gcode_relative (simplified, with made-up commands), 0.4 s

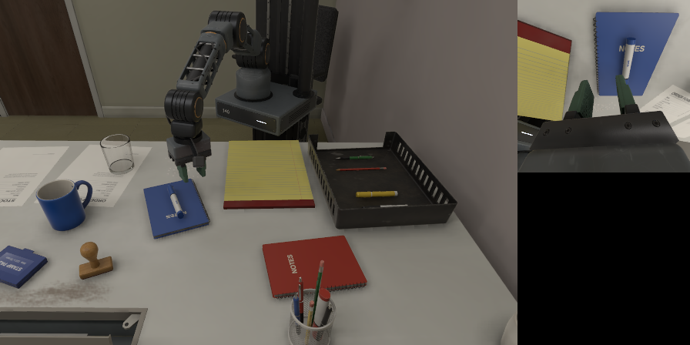R 629 204 118, 0 -1 -100, 92 -38 1, 38. Camera 1138 759 629, -68 -46 -57, -56 83 0

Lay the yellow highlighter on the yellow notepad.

G91 G1 X-57.7 Y71.1 Z1.1 A0.2 B-0.2 C11.3 S38.0
